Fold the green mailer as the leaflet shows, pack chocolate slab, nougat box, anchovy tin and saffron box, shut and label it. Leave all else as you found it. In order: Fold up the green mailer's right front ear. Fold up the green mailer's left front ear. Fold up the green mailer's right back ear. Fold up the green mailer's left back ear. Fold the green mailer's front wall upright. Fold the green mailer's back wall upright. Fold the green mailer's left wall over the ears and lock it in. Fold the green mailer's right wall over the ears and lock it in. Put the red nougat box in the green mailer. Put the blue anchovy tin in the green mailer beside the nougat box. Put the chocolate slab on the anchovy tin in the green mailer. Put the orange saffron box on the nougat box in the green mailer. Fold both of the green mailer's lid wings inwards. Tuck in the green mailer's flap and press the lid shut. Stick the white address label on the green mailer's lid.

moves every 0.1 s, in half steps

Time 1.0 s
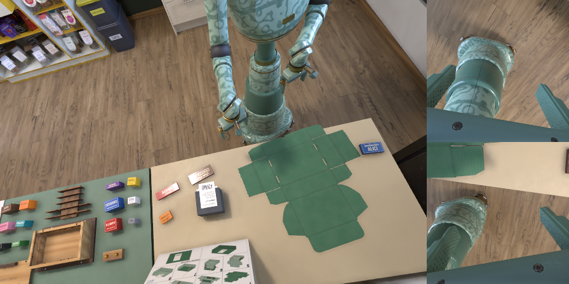C565 R486721359501600500414501449110e476672431 L557728417501600500414500448110e586670483

hold
Le516496492
Le539490479
Le554484469
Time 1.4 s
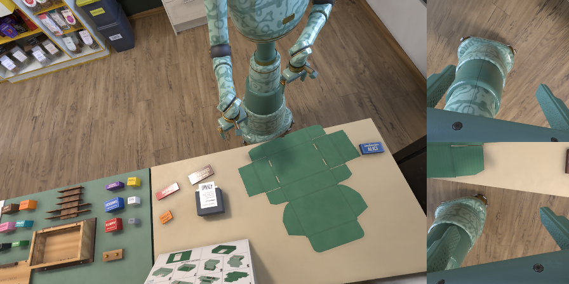C565 R486722359501600500414501449110e476672430 L557728417501600499414500448110e590669481

Le555478464
L503500501e553474461
Le549468458
R498498501500500500460 L507492503500500500460e545470466
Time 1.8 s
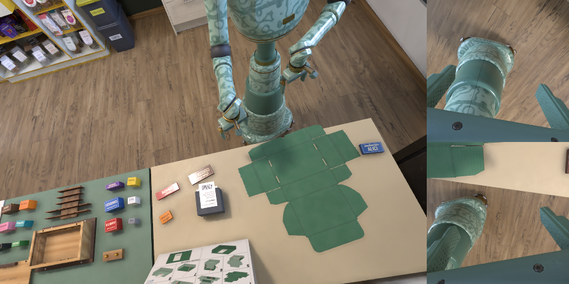C565 R486722359501600500414501449110e476672430 L557728417501600499414500449110e601663473

R500498500500500500460 L519476505496500498460e544480487
R501500502500500500460 L531460505492500498460
R501498502500500500460 L543444505490500499460
R501498502500500500460 L553430505492500498460
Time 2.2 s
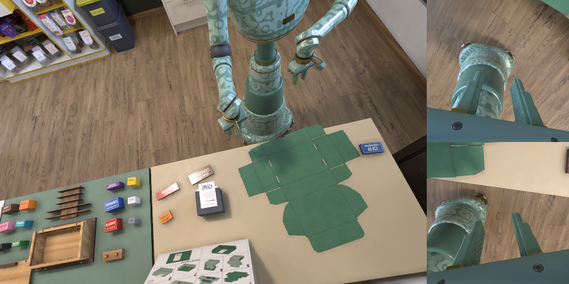C565 R486721359501600500414501449028e476672430 L564718418502600493414498449028e612660473

R500498500500500500461 L557422505492500498463
L560422503492500498500
L562420502491498496500
L560420506491498496500
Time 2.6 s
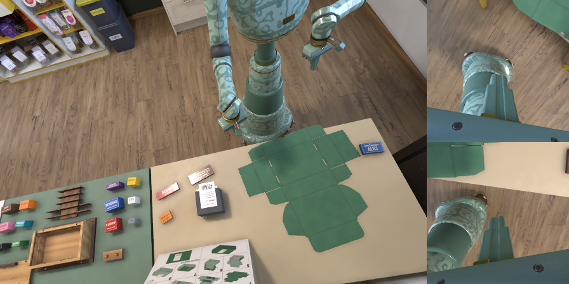C565 R486721359501600500414501449000e476672430 L577701419504599486415496448000e625655477

L560420506492500498500
L560420503492500498500
L556428503491500496500
L546440502491500496500
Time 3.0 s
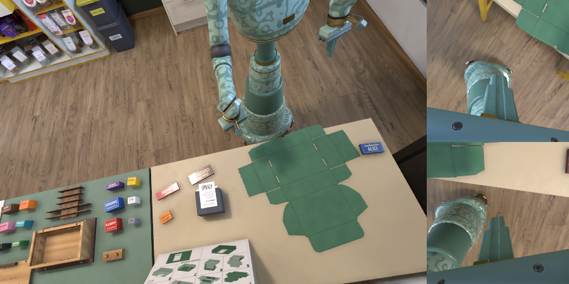C565 R486721359501600500414501449000e476672430 L589685420506597478414494449000e637647480

L534454503491500496500
L523468503492498498500
L512484500
hold
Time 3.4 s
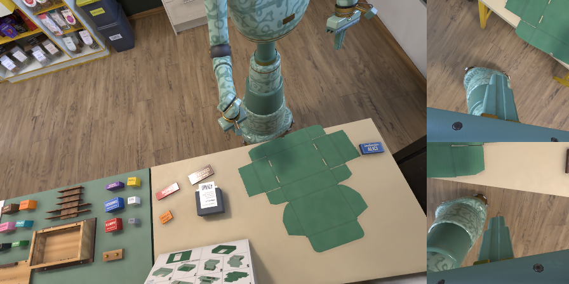C565 R486721359501600500414501449000e476672430 L594679421507596474415492448000e641643483

hold
hold
hold
R502498499497498502500
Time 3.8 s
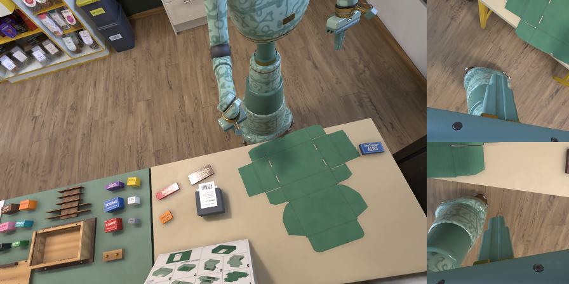C565 R486721359501600500414501448000e476672430 L594680421507596474415493448000e641643482

R505498492494494506500
R510494485491488508500
R517490478487482513500e504500500
R525484471482478516500e504500500
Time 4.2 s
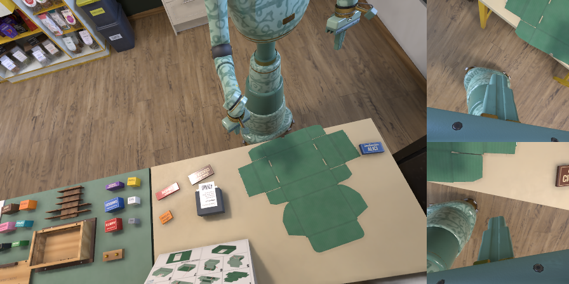C565 R489720355493599491421490440000e477672431 L594680420507596474415493448000e641643482

R532478464476472519500e507500500
R544468457470466520500e511500503
R557458451464462522500e514502503
R574448448458456523500e516502504
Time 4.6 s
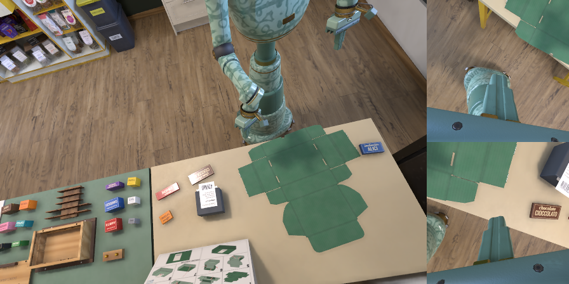C565 R499712345484592465442463428000e479672431 L594680420507596474415493448000e641643482

R594432450454452524500e516502504
R617416457448448522500e518500506
R639400467443442521500e519502507
R658384483435436521500e517502508
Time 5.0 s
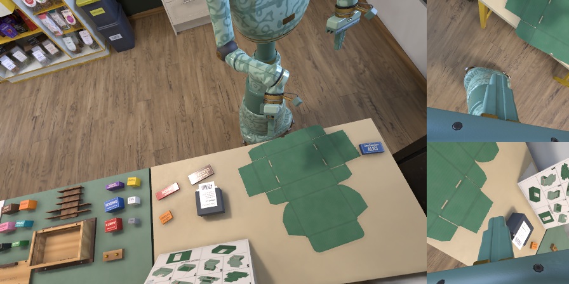C565 R526693337493568427480427434000e484673431 L594680420507596474415493448000e641643482

R663374499430432524500
R646382509428432532500e500500504
R613404513431436544500e488500500
R592424517429440557500e476500496 L498500501
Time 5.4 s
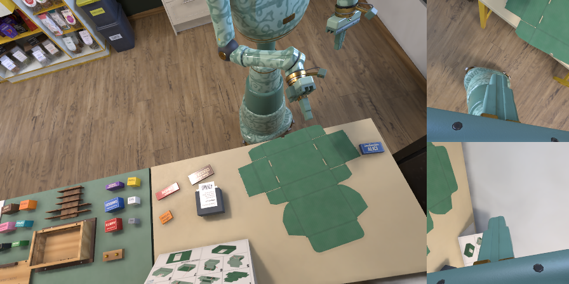C565 R555670340523525406526405481000e485673432 L594680421507596474415493448000e641643482

R582436520421440569500e467498488
R579444529408440584500e453492473
R578456544394440599500e441484454
R574484560379438616500e431474437
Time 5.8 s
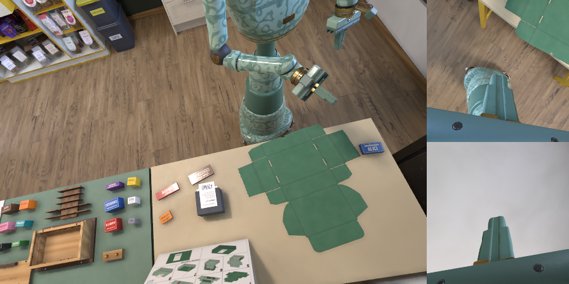C565 R573659348560486421567456559000e476671426 L594680421507596474415493448000e641643483

R563530572373436626500e425464426
R541568576382434621500e429456426
R523576580399432604500e441454433
R512560582425434581500e456456440
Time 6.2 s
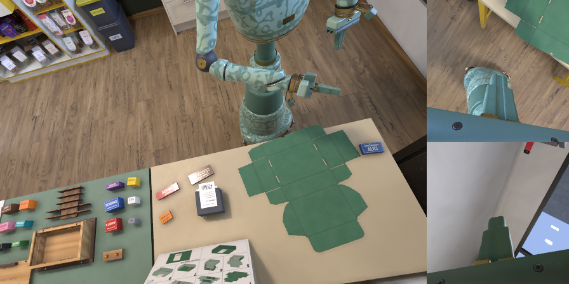C565 R581672366595504469522562576000e463663412 L593680421507596474415493448000e641643483

R507536589446436566500e471458445
R496522586459440555500e480460451
R482520581462442553500e484460454
R464522571461446552500e486462457
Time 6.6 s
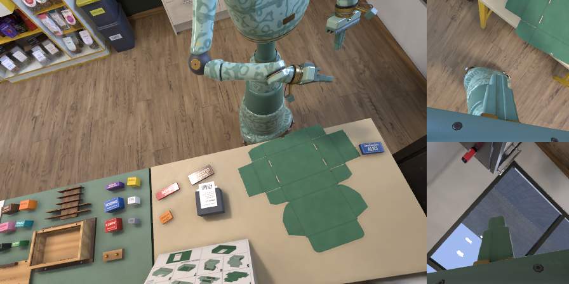C565 R580677382594534501470580553000e459655402 L594680421507596474415493448000e641643482

R447526556461450552500e486462462
R434526542461454552500e486462466
R427524526462458549500e488464470
R423520512463462546500e488466472
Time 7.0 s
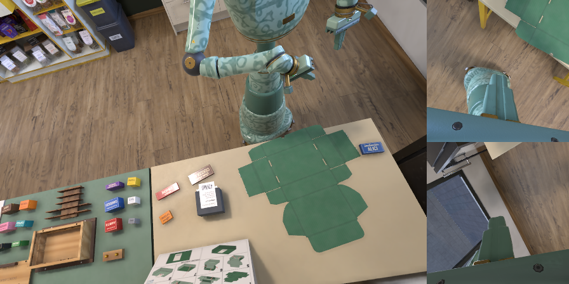C565 R565683392568572514427568507000e455648395 L594680421507596474415493448000e641643483

R420516499463464543500e489466474
R420510488463468543500e490468476
R422502480466472540500e490470480
R427496476466476537500e491472485
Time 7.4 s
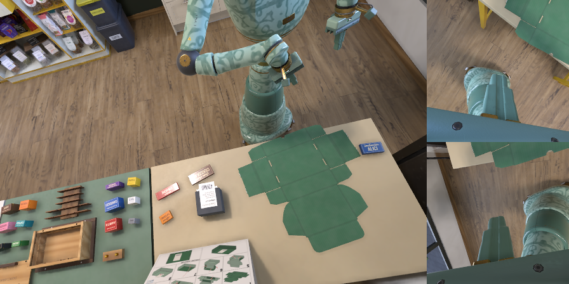C565 R548685389542591504413541473000e453641391 L594680421507596474415493448000e641643482

R432492473469478533500e492474486
R438488472471480529500e493478488
R447486471474484527500e493480488
R456484473477488523500e497482490
